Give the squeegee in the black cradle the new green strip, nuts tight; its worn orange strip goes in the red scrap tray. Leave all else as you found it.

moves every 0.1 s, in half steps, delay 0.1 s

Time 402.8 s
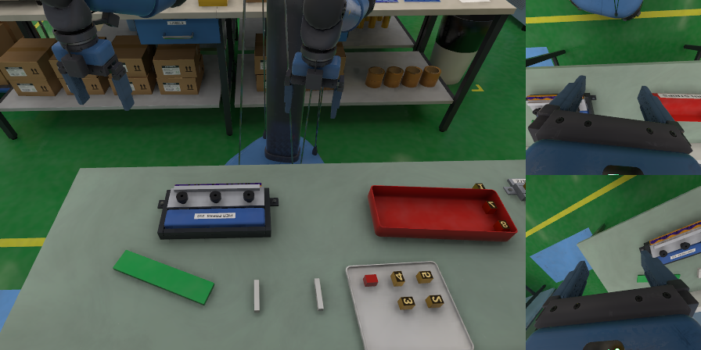C548 R421607393500600500598500479094e449572464 L532621402500600500598500479094e565584472

hold
B501499501
B505497503
R500500500 B510494506
B515491508
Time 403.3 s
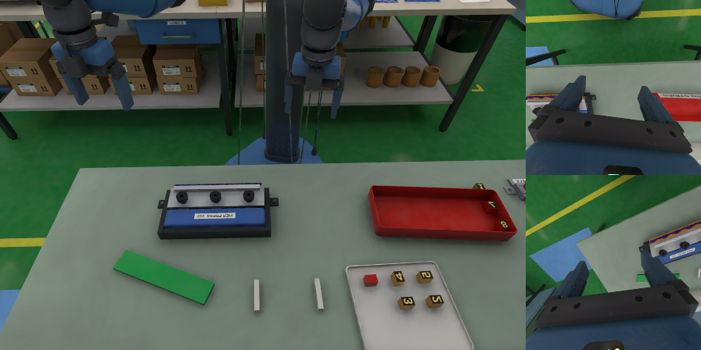C548 R421606391500600500598500480094e448572462 L532620401500600500598500480094e564584470

B520489511
B525487513
B528485515
B530483516
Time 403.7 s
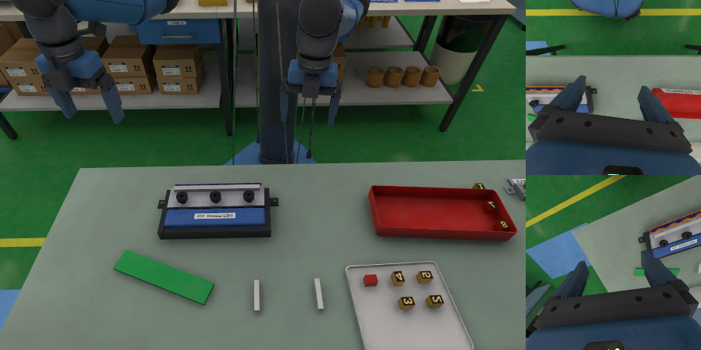C548 R418606380500600500599500483094e444572453 L528621394500600500599500483094e560584465

B532482518
B533481519
B534481520
B534481519
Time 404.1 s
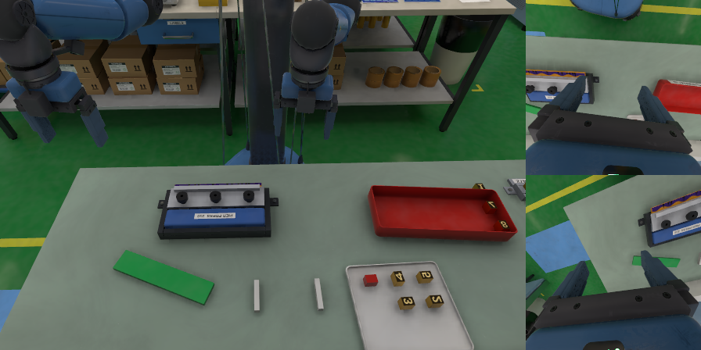C548 R415606359500600500599500489094e435572433 L524621380500600500599500489094e550584452

B534482518
B533482518
B530483517
L501498502 B526485515
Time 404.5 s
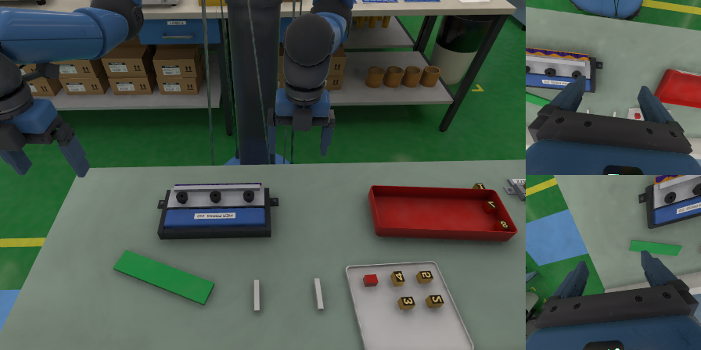C548 R413607340500600500600500495094e429572415 L521621367500600500600500495094e543584441

B523487513
B519490511
B515492509
B510494506
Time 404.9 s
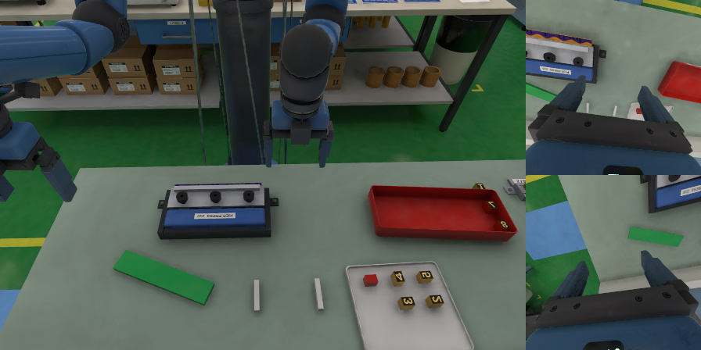C548 R413607329500600500600500498094e426572405 L519621360500600500600500498094e539584435

B505497503
hold
hold
hold
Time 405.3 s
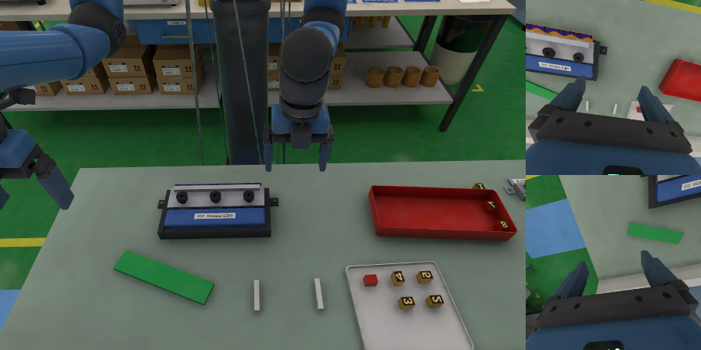C548 R413607328500600500600500499094e426572403 L519621359500600500600500499094e538584434

hold
hold
R499502498500502500460 L499500498500502500460
R503504501500506500460 L497500499500516500460
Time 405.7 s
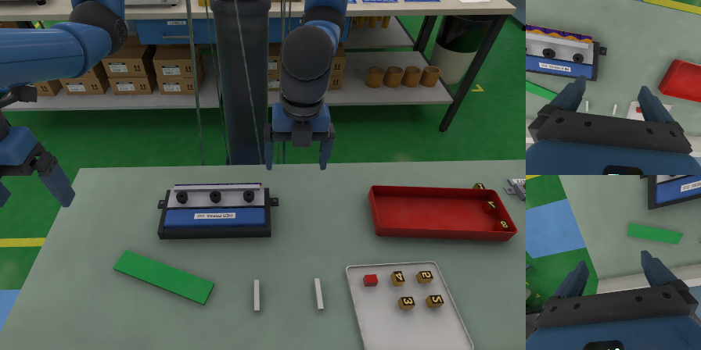C548 R413607328500600500600500498094e426572403 L520621359500600500600500498094e538584434

R507506507500514500460 L496500501500534500460
R516510513500528500500 L491502501500564500500
R525514519500540500460 L487502502500590500460
R534518528500552500473 L482502502500602500473
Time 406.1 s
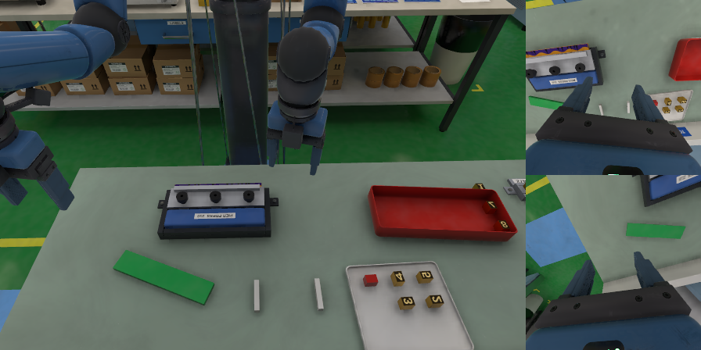C548 R415609330500600500599500483064e427573405 L518621359500600500593500463064e538584434

R541520532500564500500 L478504500500608500500
R549522537500574500500 L473506499500610500500
R551520540500580500500 L468508500500610500500
R553520542500586500500 L465508502500610500500
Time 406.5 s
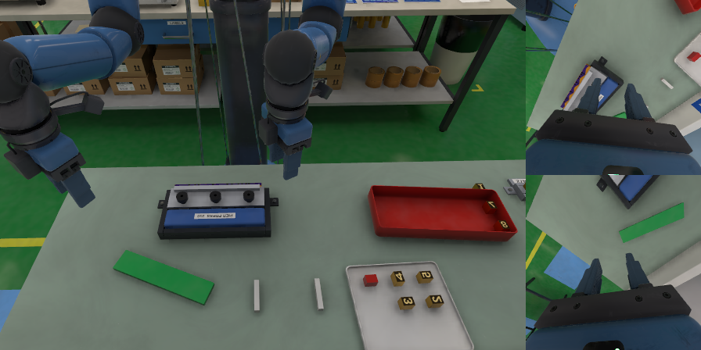C548 R425613337500600500578500437045e431577412 L513622359500600500536500407044e537584433

R553520542499588498500 L461508503500610500500
R551522540499586498500 L462508501498610501500
R551522540500584500500 L465506502498608501500
R553522539502578499500 L470506501500606500500
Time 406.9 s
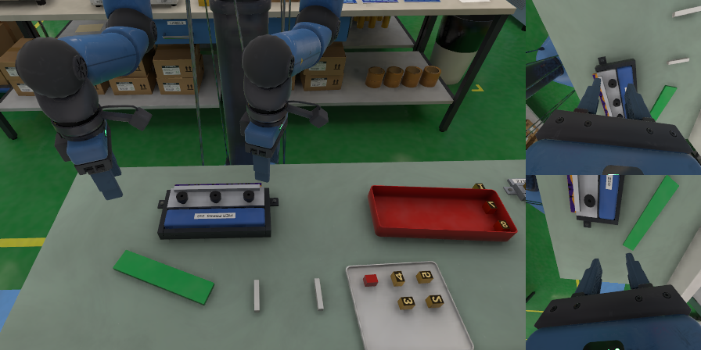C548 R438618347500600500516500401045e435582424 L504624360500600500447500415044e534583432

R553522539500570500500 L473506499500600500500
R548522538500558500500 L476504500500576500500
R542520534499548498500 L479504502500548500500
R536516528499534498500 L482504502500524500500
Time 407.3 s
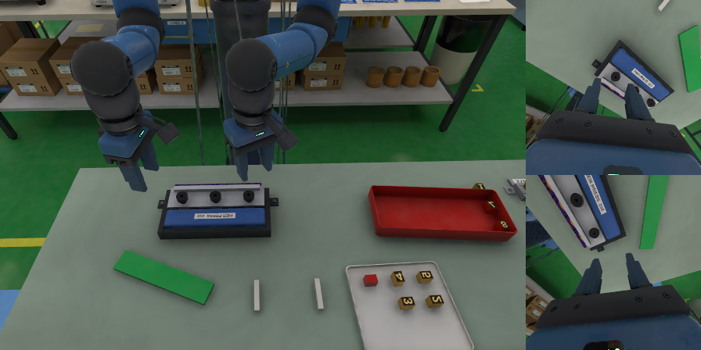C548 R448623354500600500475500403045e437583430 L499625360500600500410500456044e533583430

R530514523502520499500 L486502500
R524510518 L487502499
R517508515500502500500 L490502500
R511506509
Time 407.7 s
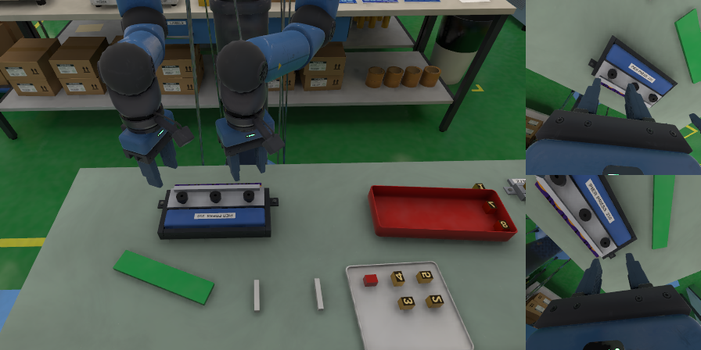C548 R454626359500600500463500407045e438584435 L496626360500600500408500462044e532583430

R508504504 L496500501
hold
R501500502
hold
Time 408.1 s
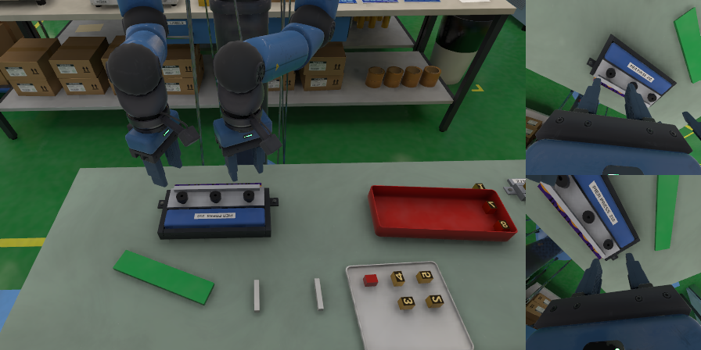C548 R455626360500600500462500407045e438584436 L495626360500600500408500461044e531583429

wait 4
L501498502
hold
hold
hold
R500504500 L500504500
R500516500e500518500 L500518500e500518500
R500532500e500536500 L501534502e500536500
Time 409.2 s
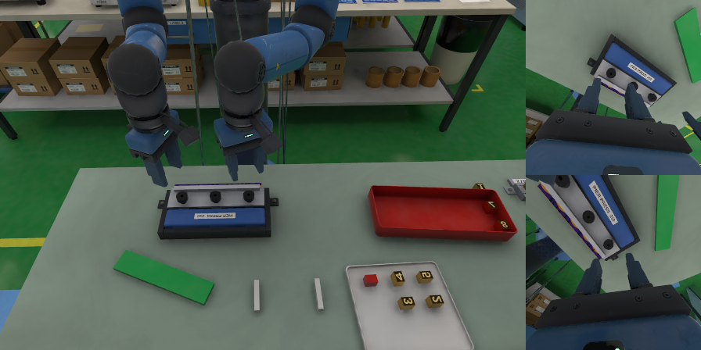C548 R455627360500600500463500407045e438586436 L495627360500600500408500461044e532584430

R500544500e500544500 L501546502e501544502
R500550500e499542503 L500548500e501542502
R500548500e499540503 L500546500e500540500
R500536500e500540500 L500538500e500540500
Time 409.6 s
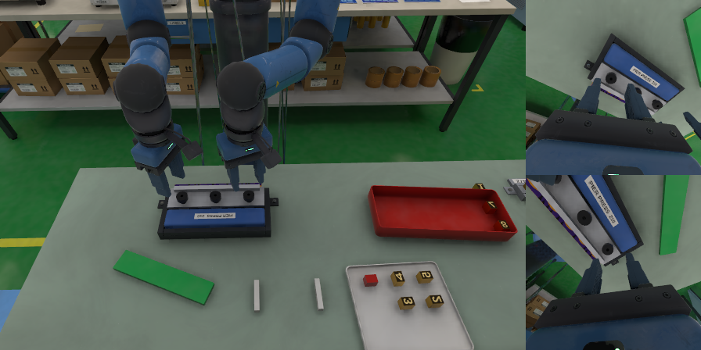C548 R455637360500600500463500407045e438595436 L495637360500600500408500461044e532593430

R501520502e501536497 L500522500e499534498
hold
hold
hold
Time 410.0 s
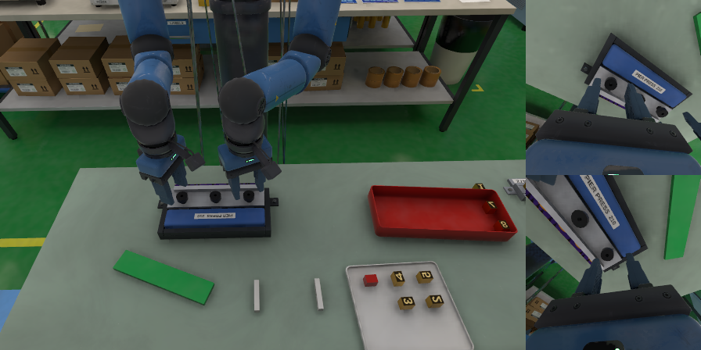C548 R456641360500600500463500407045e438600436 L495641360500600500408500461044e532598430

hold
hold
R502506503 L501504504
R507512507 L500510507
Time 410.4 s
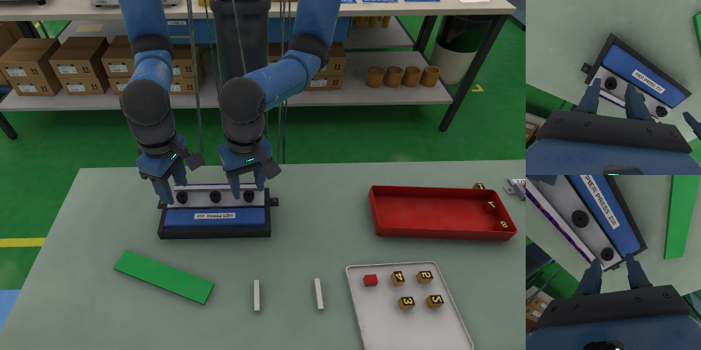C548 R456641360500600500462500407045e438599436 L495641360500600500408500461044e532598430

R511520509 L501520509
R511526509 L502528511501498502500
R506526508 L503528508
R502522503 L502524503
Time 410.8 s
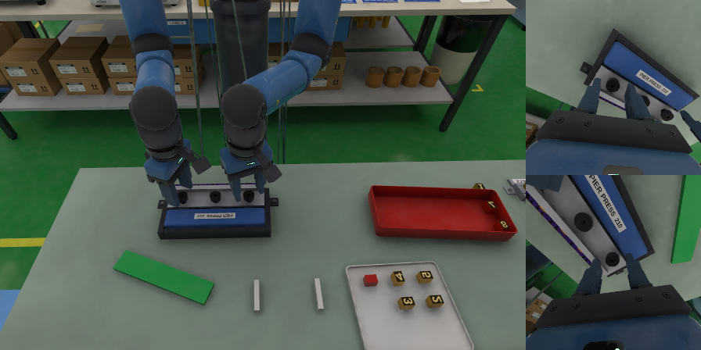C548 R458646362500600500463500407045e438600438 L495646362500600500408500461044e533598432

R500514500
hold
L499500498
R500498500500500500460 L500500500500500500460
R500498500500500500460 L500500500500500500460
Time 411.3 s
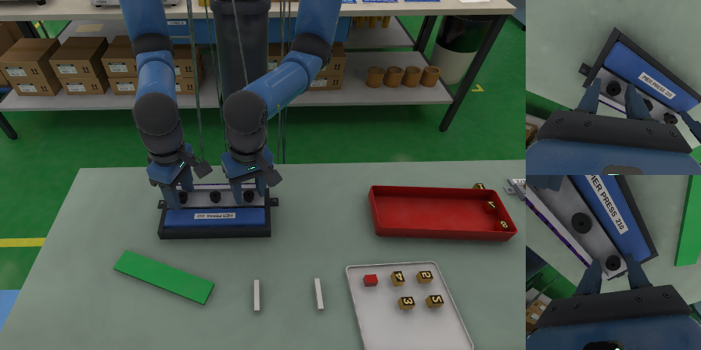C548 R458649362500600500462500407045e438600439 L496648362500600500408500461044e533598432

R500500500500500500460 L500500500500500500460
R500500500
hold
R500498500500500500468 L498498501500500500467
hold
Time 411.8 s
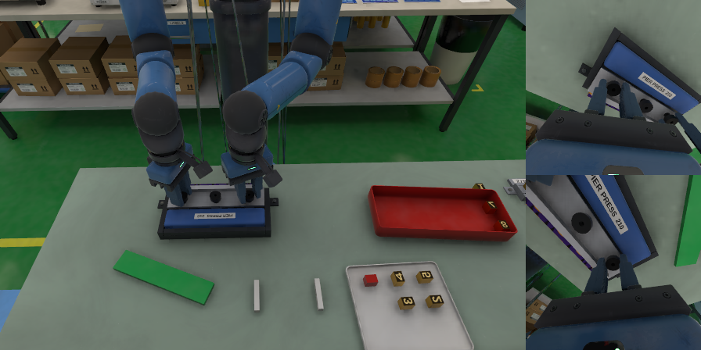C548 R458649362500600500463500407024e438600439 L495648362499600500408500461024e533598432

hold
hold
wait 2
R500498500500450500500 L500498500500450500500
R500498500500400500500 L500498500500400500500
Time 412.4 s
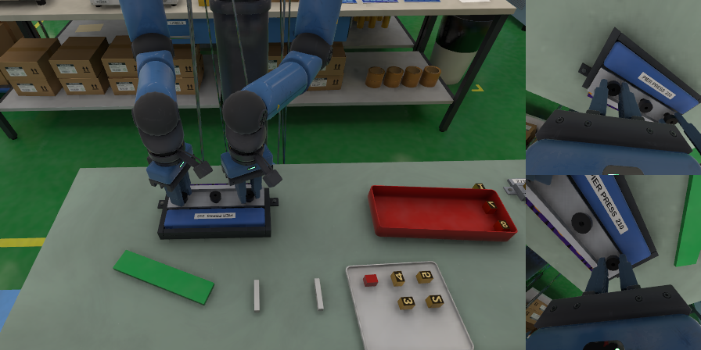C548 R458649362500600500477500403023e438600438 L495648362499600500415500447023e533598432

R501498502500384500500 L500498500500384500500
R501498502500382500500 L500498500500382500500
R501498502500380500500 L500498500500380500500
R501498502500380500500 L500498500500382500500
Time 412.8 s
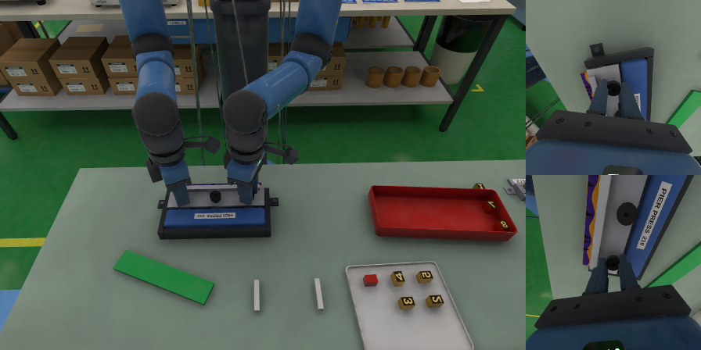C548 R458649362500600500561500421023e438600439 L495648362499600500488500401023e533599432

R499498503500382500500 L500498500500382500500
R499498503500382500500 L500498500500380500500
R499498503501382502500 L500498500500380500500
R498498501501382502500 L500498500500382500500
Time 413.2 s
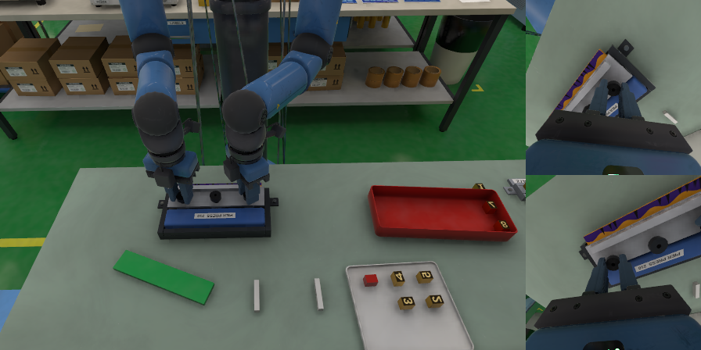C548 R458649362500600500600500498023e438600438 L495648362500600499570500429023e533599433

R498498501500382500500 L500498500500382500500
R497498502500382500500 L501498502500382500500
R497498502501380502500 L501498502500382500500
R497498502500380500500 L501498502500380500500
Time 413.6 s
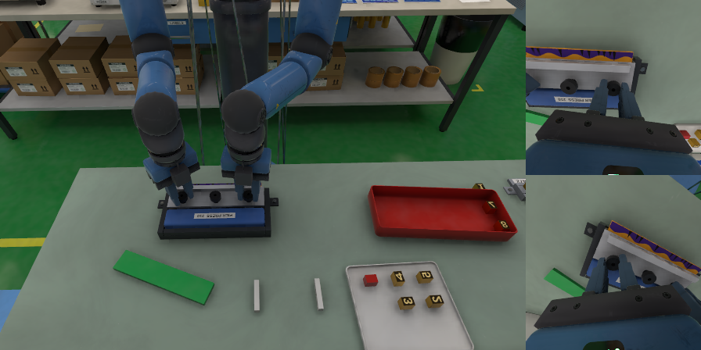C548 R458649362500600500563500577023e438600438 L495648362500600500600500510023e533599432

R497498502498382501500 L501498502500380500500
R497498499498382501500 L501498502500382500500
R497498499498382501500 L501498502500382500500
R497498499498382501500 L501498502500382500500
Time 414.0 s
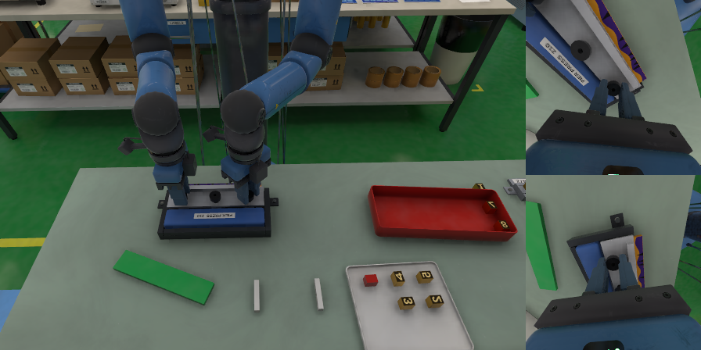C548 R458648362500600500490500600023e438600439 L495648362501600500563500577023e533598432

R497498499498382501500 L501498502500380500500
R497498499498382501500 L501498502500380500500
R497498499498382501500 L501498502500382500500
R499498498498388501510 L501498502500390500510
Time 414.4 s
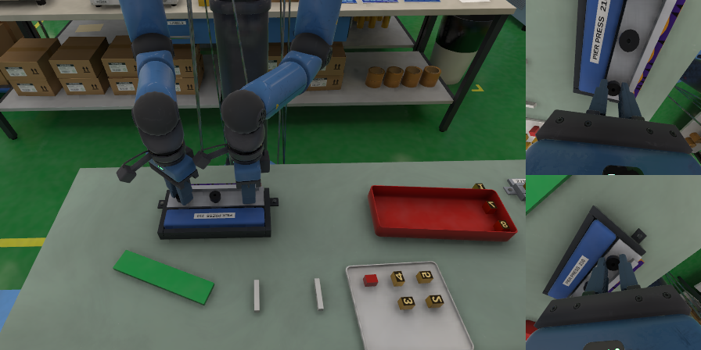C548 R458648362500600501411500545023e438600438 L495648362500600500468500595023e533598432

R499498498498430501500 L500498500500430500500
hold
hold
hold
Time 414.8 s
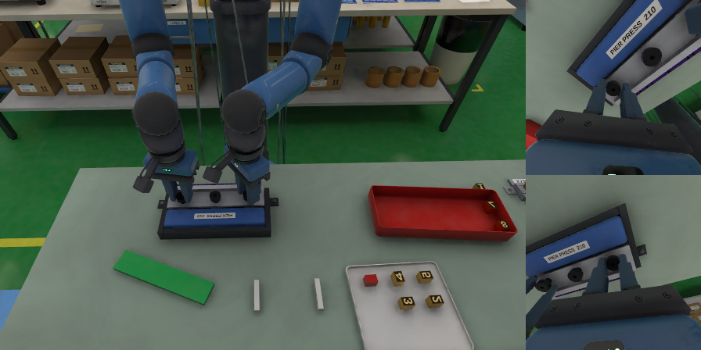C548 R458648362500600500401500516033e438600438 L495648362500600500441500581033e533598432

R500500500500500500500 L501500502
R498500501500506500500 L501500502500508500500
R498500501500546500500 L500500500500546500500
R500500500500590500500 L500500500500590500500
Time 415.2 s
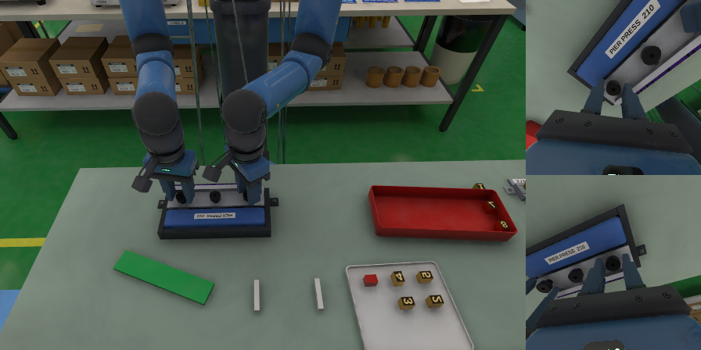C548 R458648362500600500405500530033e438600438 L495648362500600500454500589033e533598432

R500500500500610500500 L500500500500610500500
R500500500500612500500 L500500500502612499500
R500500500500612500500 L500500500502612499500
R500500500500614500500 L500498500500612500500
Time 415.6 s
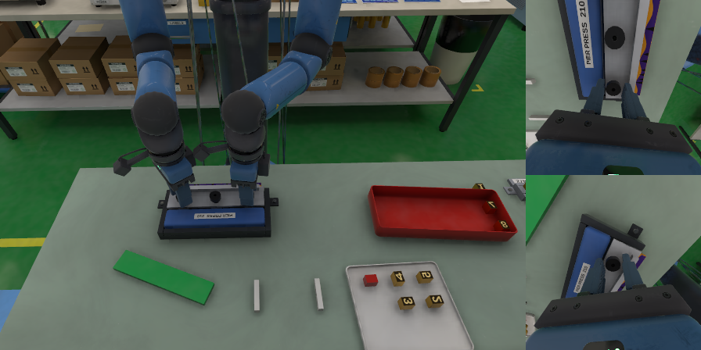C548 R458648362500600500449500586033e438600438 L495648362501600500525499597033e533598432

R500498500500614500500 L501498502500612500500
R501498502500612500500 L501500502500614500500
R501500502500612500500 L500500500500614500500
R500500500500614500500 L500500500500612500500
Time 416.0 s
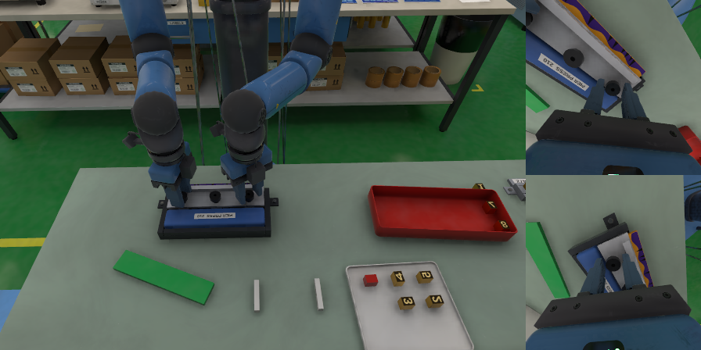C548 R458648362500600500532500595033e438600438 L496648362500600500590500544033e533598432

R500500500500614500500 L500500500500612500500
R500500500500612500500 L500500500500614500500
R500500500500612500500 L500498500500614500500
R500498500500614500500 L500498500500612500500
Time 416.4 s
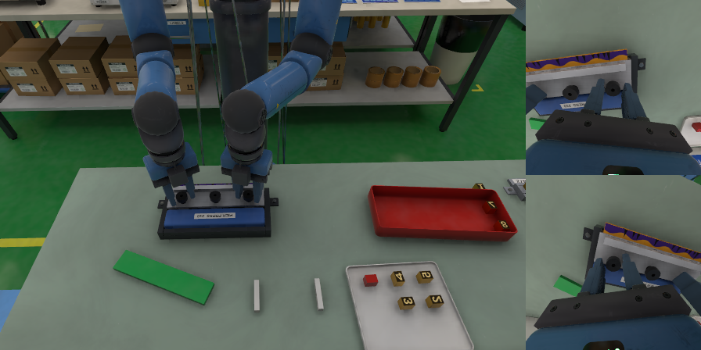C548 R458649362500600500596500528033e438600439 L495648362500600500588500452033e533599432

R500498500500614500500 L500500500500614500500
R500500500500612500500 L500500500500614500500
R500500500500614500500 L500500500500614500500
R500498500500614500500 L500500500500612500500
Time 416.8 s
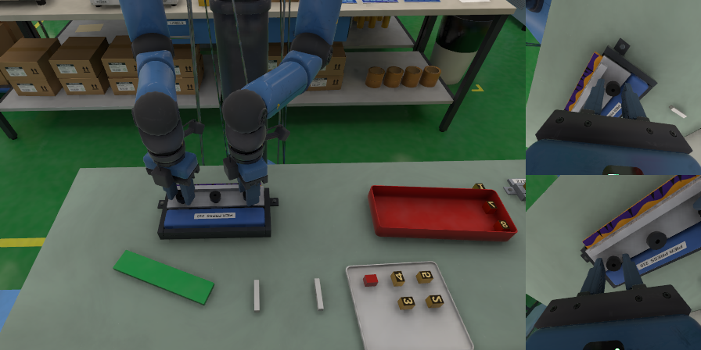C548 R458648362500600500584500445033e438600438 L496648362500600500521500402033e533599432

R500498500500612500500 L500498500500612500500
R500500500500612500500 L500498500500614500500
R501500502500614500500 L500500500500612500500
R500500500499606498467 L498500501500604500467
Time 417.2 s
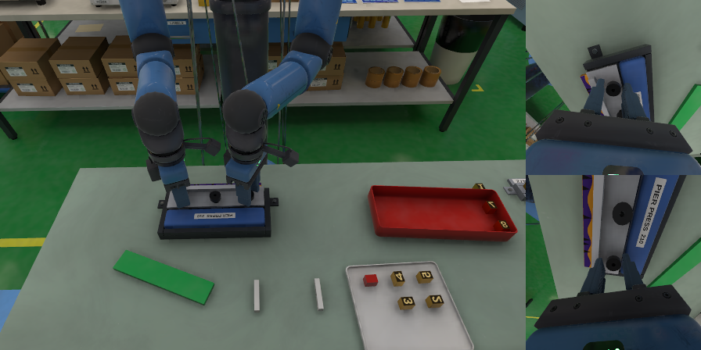C548 R458648362500600501513501401033e438600438 L496648362500600500440500420033e533598432

R500500500499564498500 L498500501500566500500
R498498501500522500500
L500498500498504501500
hold
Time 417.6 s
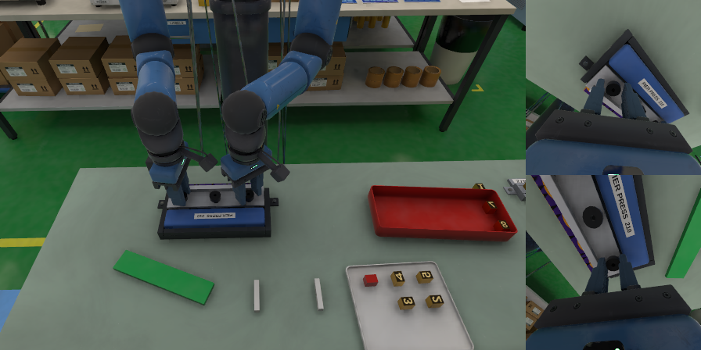C548 R458648362501600500485500401023e438600438 L495648362499600500419500441024e533599432

hold
hold
hold
R500498500500452500500 L501500502500450500500
R500498500500402500500 L501498502500400500500
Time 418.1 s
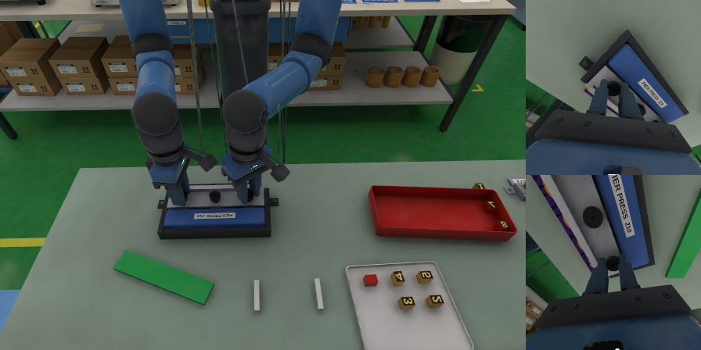C548 R458648362501600500499500400023e438600438 L495648362499600500429500430023e533599432

R498498501500382500500 L500498500500382500500
R498498501500380500500 L500500500500382500500
R499498503498382501500 L500500500500382500500
R499498503498382501500 L500498500500380500500
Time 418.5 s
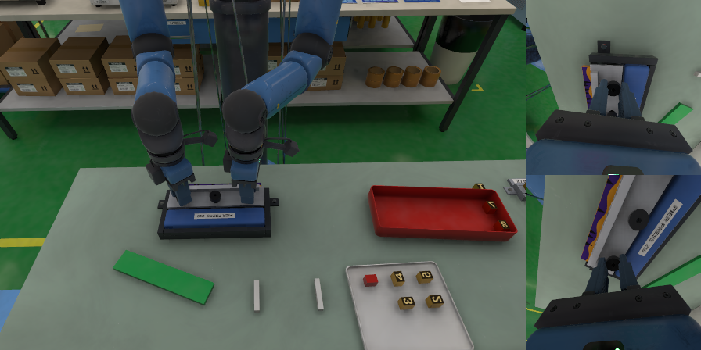C548 R458648362500600500577500436023e438600438 L495648362500600500510500400023e533599433

R500498500500382500500 L500498500500380500500
R500498500500382500500 L500498500500382500500
R500498500500380500500 L502498499500382500500
R500498500500380500500 L502498499500382500500
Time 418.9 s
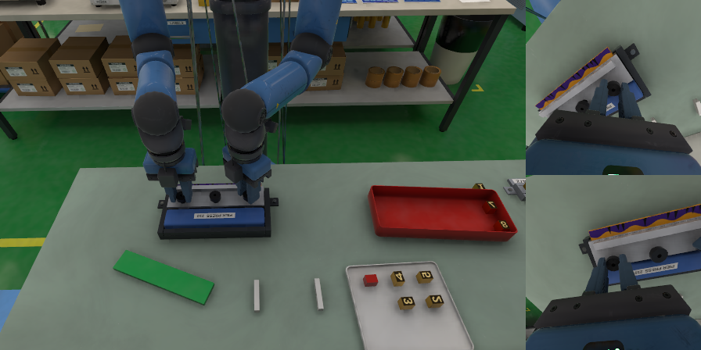C548 R458648362500600500598500521023e438600438 L495648362500600499584500445023e533599432

R498498501500382500500 L500498500500382500500
R498498501500382500500 L501498502500380500500
R498498501500382500500 L501498502500380500500
R498498501500382500500 L503498501500382500500
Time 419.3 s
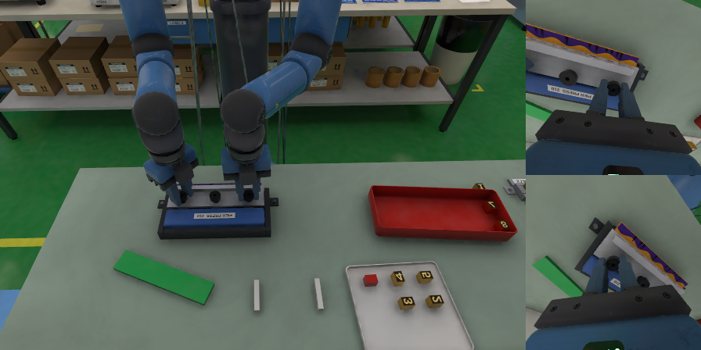C548 R458648362500600500545500589023e438600438 L495648362501600500595500532023e533598432

R498498501500382500500 L503498501500382500500
R498498501500380500500 L503498501500380500500
R498498501500380500500 L503498501500380500500
R500498500500382500500 L503500501500382500500
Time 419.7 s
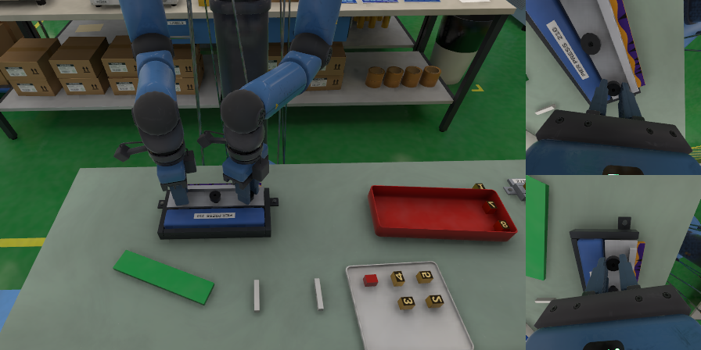C548 R458648362500600500458500591023e438600438 L495648362501600500535500594023e533598432

R500498500500382500500 L503500501500382500500
R500498500500380500500 L501498502500380500500
R500498500500380500500 L503498501500380500500
R500498500500390500510 L501498502500390500510
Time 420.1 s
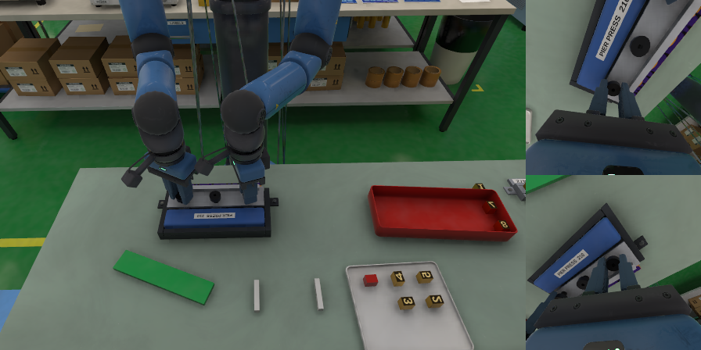C548 R458648362500600500406500535023e438600438 L495648362500600501458500591023e533598432

R500498500500432500500 L501500502500430500500
R498498501500476500500
hold
R500500500500508500500 L500498500500508500500
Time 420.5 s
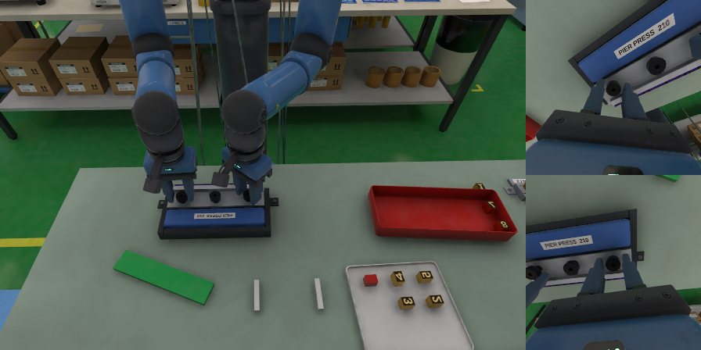C548 R458648362500600500400500493033e438600439 L495648362500600501425500566033e533598432

R500500500500548500500 L500498500500546500500
R500500500500590500500 L500500500500590500500
R500500500500608500500 L500500500500608500500
R500500500500610500500 L500500500500612500500
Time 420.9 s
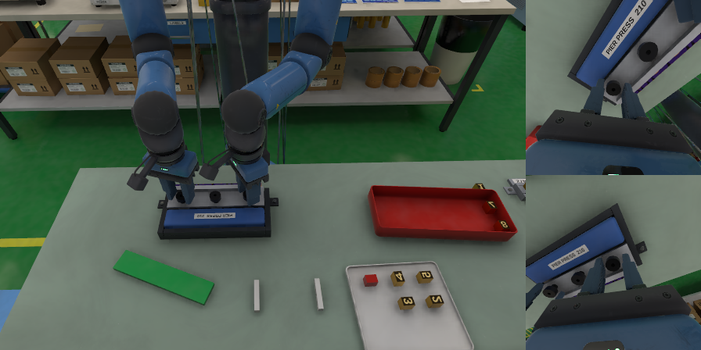C548 R458648362500600500412500548033e438600438 L495648362500600501471500596033e533598432

R500500500500610500500 L500498500500612500500
R501500502500612500500 L500500500500612500500
R501498502500612500500 L500500500500612500500
R500498500500612500500 L501500502500612500500
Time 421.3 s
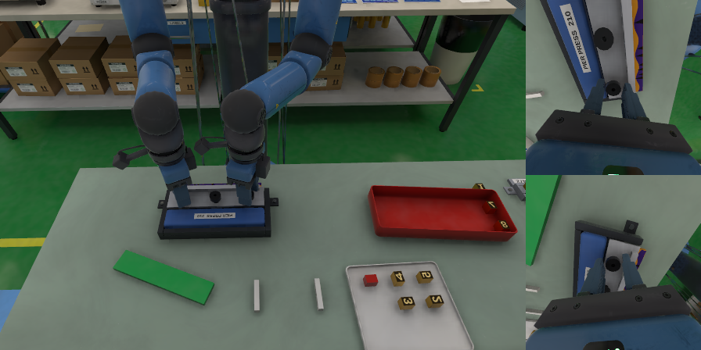C548 R458648362500600500467500594033e438600438 L495648362501600500543500590033e533598432

R500500500500612500500 L501498502500610500500
R500500500500612500500 L500498500500610500500
R500500500500612500500 L500500500500612500500
R500500500500610500500 L500500500500612500500
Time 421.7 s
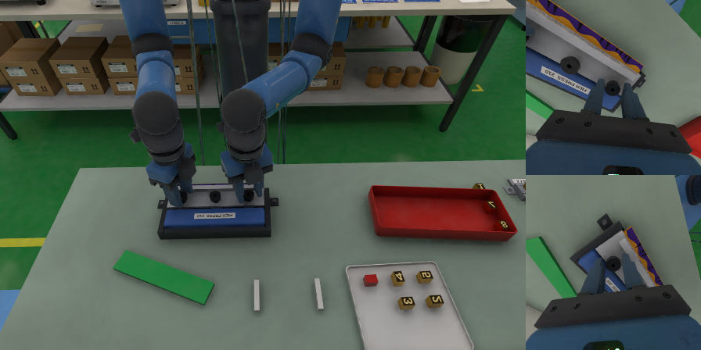C548 R458648362500600500558500582033e438600438 L495648362500600500598500517033e533599432

R500498500500610500500 L500500500500612500500
R500498500500612500500 L500500500500612500500
R500500500500612500500 L500500500500612500500
R500500500500612500500 L500498500500612500500
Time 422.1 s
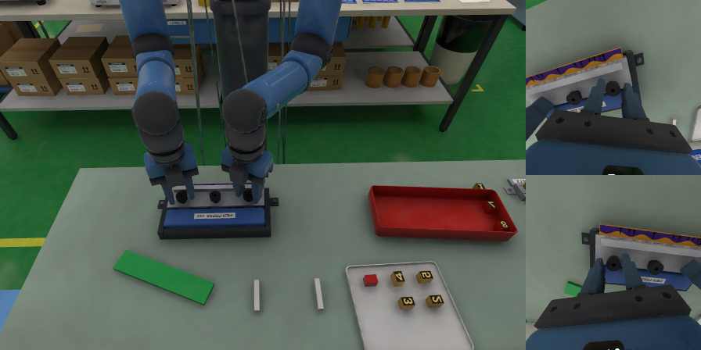C548 R458648362500600500599500511033e438600438 L496648362500600500578500438033e533599433

R500500500500612500500 L500498500500612500500
R500498500500612500500 L500500500500612500500
R500498500500612500500 L500500500499610498500
R500500500500612500500 L500500500499610498500
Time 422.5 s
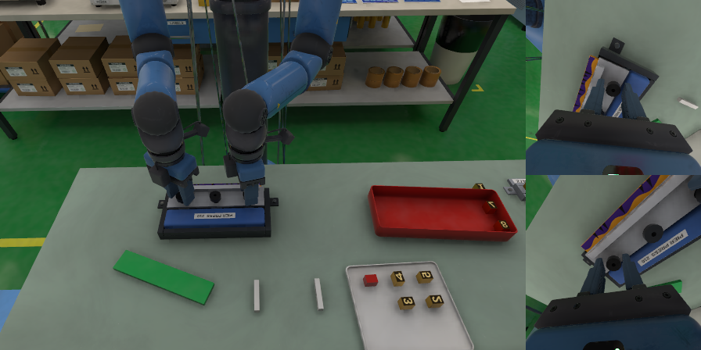C548 R458648362500600500574500433033e438600438 L496648362500600500505500400033e533599432

R501500502500612500500 L498500501500612500500
R501500502500610500500 L500498500500612500500
R500500500500610500500 L500498500500612500500
R500500500498612501500 L500500500500612500500
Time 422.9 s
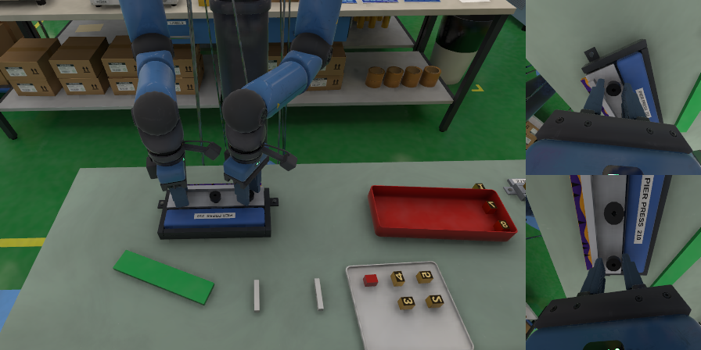C548 R458648362500600501510501400033e438600438 L495648362500600500437500423033e533599432

R500498500498612501500 L500500500500610500500
R500498500500604500467 L500500500500604500467
R498500501500564500500 L500500500500564500500
R500500500500524500500 L500498500500522500500
